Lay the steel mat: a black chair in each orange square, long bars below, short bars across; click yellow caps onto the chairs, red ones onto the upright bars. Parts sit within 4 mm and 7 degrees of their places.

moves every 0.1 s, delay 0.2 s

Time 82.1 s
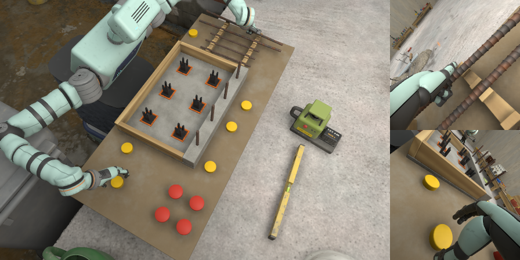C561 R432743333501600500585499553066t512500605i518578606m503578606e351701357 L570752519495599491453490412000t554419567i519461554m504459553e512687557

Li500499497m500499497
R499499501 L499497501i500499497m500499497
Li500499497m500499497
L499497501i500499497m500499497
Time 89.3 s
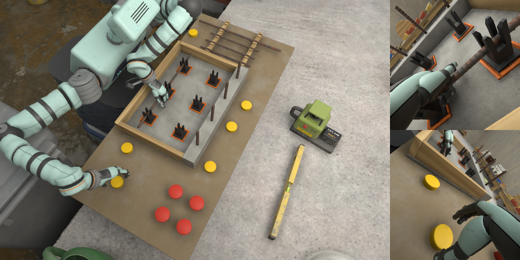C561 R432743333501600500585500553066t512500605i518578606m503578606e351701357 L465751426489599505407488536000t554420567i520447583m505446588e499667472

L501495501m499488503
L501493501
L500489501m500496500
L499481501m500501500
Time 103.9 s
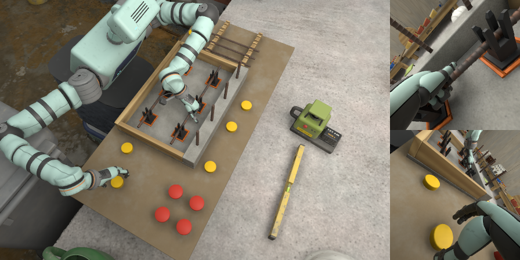C561 R432743333501600500585500553066t512500605i518578606m503578606e351701357 L500752408495600502408495538000t553418567i519463547m504463546e515683479

L497495502i502470534m500467539
L498495502i502471517m500470522
L500496503t501501500i499485505m500477509
L501496502i500495501m499484504
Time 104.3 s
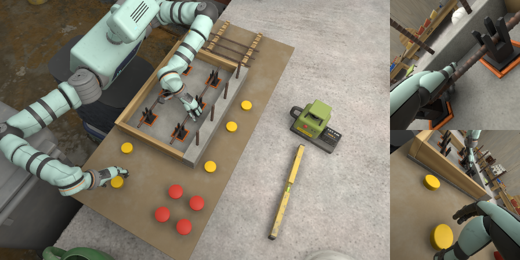C561 R431743333501600500585499553066t512500605i518578606m503578606e351701357 L499750409496600503408495538000t553419567i520437587m505438591e514682479

L501495501m499487502
L501493502i500501500
L501491502m499494501
L501484502m498497500
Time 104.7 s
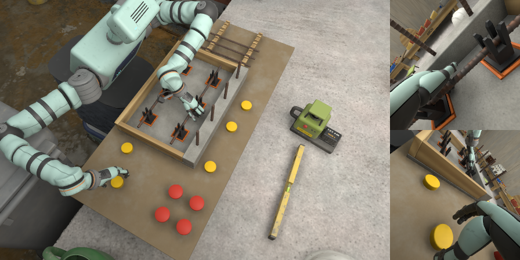C561 R432743333501600500585500553066t512500605i518578606m503578606e351701357 L499749409496600503408495539000t554420567i520432588m505424594e514681480

L500477501m499505499
L499476501m500507499
L499478501m501507499
L499483501
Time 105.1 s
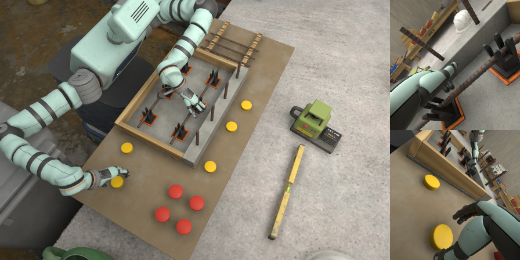C561 R432743333501600500585500553066t512500605i518578606m503578606e351701357 L499741409495600503408495538000t554420567i519433588m503425594e513676482

L499489501
L500494501m500501500
hold
hold
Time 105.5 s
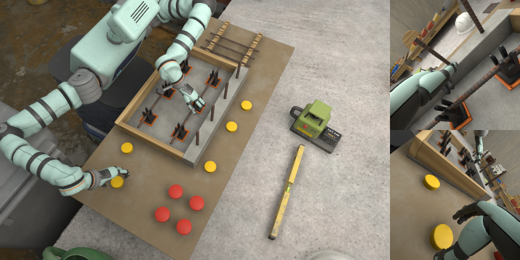C561 R432743333501600500585500553066t512500605i518578606m503578606e351701357 L499736409495600503408495538000t554420567i519433588m504429593e512674483

L499498502
hold
Lt506507505i500498505m500499501
Lt510531520i499491513m500495505
Lt496558534i499483516m500489509
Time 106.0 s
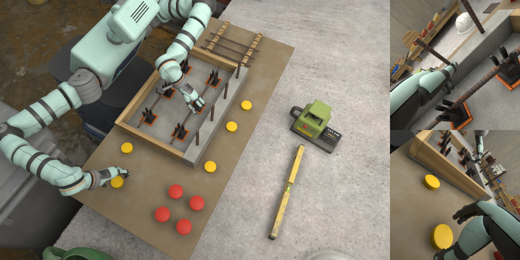C561 R432743333501600500585500553066t512500605i518578606m503578606e351701357 L499736409495600503408495538000t554420567i519433588m504429593e512674483

Lt464576533i499482511m500487509
Lt454563521m499487507
Lt462543505i499495500m499491503
hold
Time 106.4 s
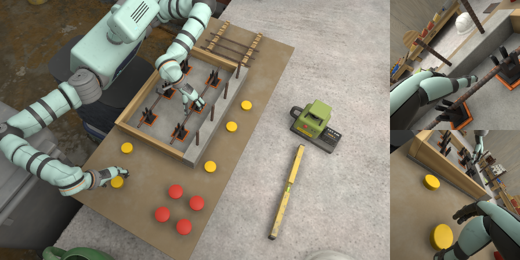C561 R432743333501600500585500553066t512500605i518578606m503578606e351701357 L499736409495600503408495538052t546480603i518413605m504417603e512674483

Lt489510497
L500498501t493497500i500503501m500504500
L500495501500501500500t496489501i500508501m500510500
L500490503500503500500t499484501i500512501m500513500
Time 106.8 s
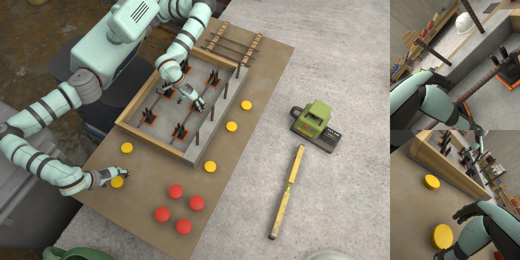C561 R432743333501600500585500553066t512500605i518578606m503578606e351701357 L499736409495600503408495538080t516510603i518411604m503410605e512674483

L501484508499505500500t500487500i500510500m500513500
L503481514499508500500t500489500m500513501
L506483523500511500500t499489500i500506499m500512501
L508487531500514500500i500509499m500512500e519510537
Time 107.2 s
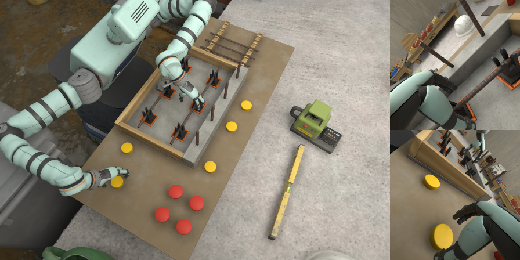C561 R432743333501600500585499553066t512500605i518578606m503578606e351701357 L500731411496600502410495544057t513494605i517425606m503424605e513672488

L509491536500516500500t500494500i500510500m500505500
L510495538500517500500t500496500i500510500m500505500
L510496537500518499500i500505500m500503500
L510496535500518499500t500500499i500501500m500501500
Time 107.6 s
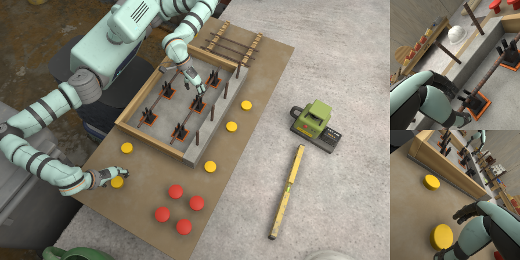C561 R432743333501600500585499553066t512500605i518578606m503578606e351701357 L503726424497600503422496563037t513485605i517434605m503436605e521677508

L511496534500518500500t501492499i500504499m500504499
L511496533500518500500t500499500i500502500m500501500
L511496532500518500500t501491499i500506499m500504499
L511496532500518500500t500503500i500500501m500499500
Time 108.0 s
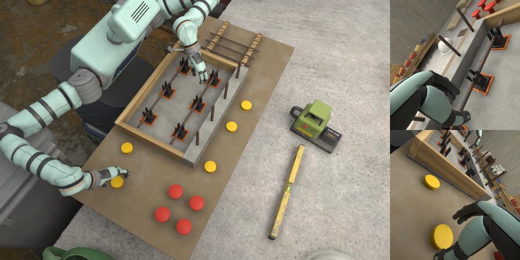C561 R432743333501600500585499553066t512500605i518578606m503578606e351701357 L508725439499600502443497582029t513481604i517438605m503439605e523685530

L512497531500518500500i500499500
L513497530500519500500
L514496530500519500500
L515496530500518500500
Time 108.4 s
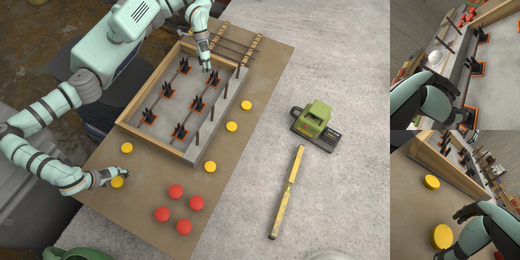C561 R432743333501600500585499553066t512500605i518578606m503578606e351701357 L514724453500600502467498595029t513481604i517440605m503439605e518690549

L517497529500518500500
L519498529500519500500
L520499529500519500500
L522500528500518500500
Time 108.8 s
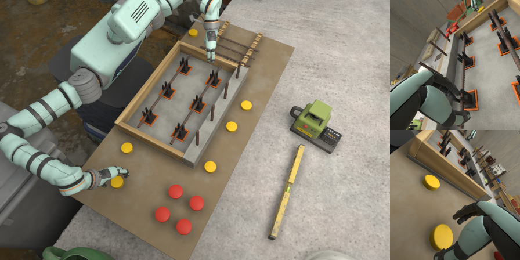C561 R432743333501600500585499553066t512500605i518578606m503578606e351701357 L521723466500600501495499600031t513483604i517439605m503439605e511693561

L524504527500518499500
L525509526500518499500
L523516522500517500500
L519521517500515500500
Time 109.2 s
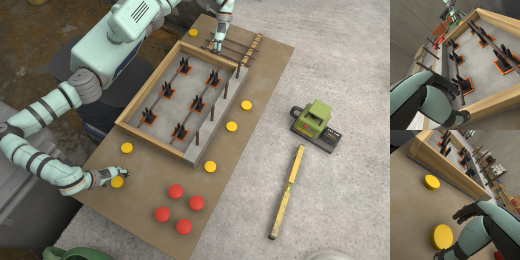C561 R432743333501600500585500553066t512500605i518578606m503578606e351701357 L531725478500600500523500597031t513483604i517439605m503439605e508694565

L512523511500512499500
L506522506501509499500
L502517503501506500500
L500511502500504500500
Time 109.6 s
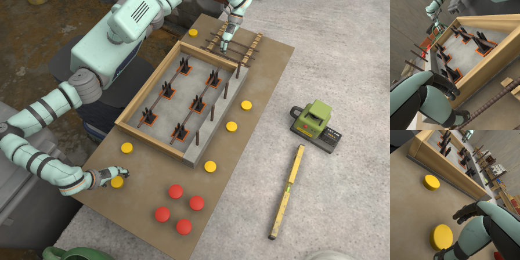C561 R432743333501600500585500553066t512500605i518578606m503578606e351701357 L539735484500600499543500591031t513483604i517439605m503439605e510697564

L499504501
hold
hold
hold
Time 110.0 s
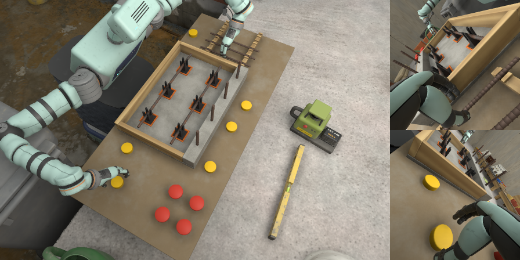C561 R432743333501600500585500553066t512500605i518578606m503578606e351701357 L539739485500600500547500588031t513483604i517439605m503439605e511698564

L500503500t500498500i500502500m500502500
L500508500t500496500i500504500m500505500
L500511500t500496500i500504500
L500512501t500496500i500504500m500505500
L499510501t500497500i500504500m500505500
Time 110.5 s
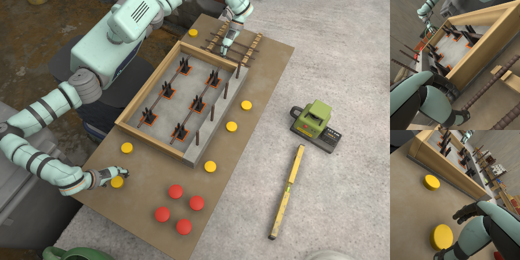C561 R432743333501600500585500553066t512500605i518578606m503578606e351701357 L539742484500600500547500588026t513481604i517441605m503442605e511699564

L499506500t500497500i500504500m500505500
Lt500497500i500504500m500505500
Lt499497500i500504500m500505500
Lt499497500i500504500m500505500
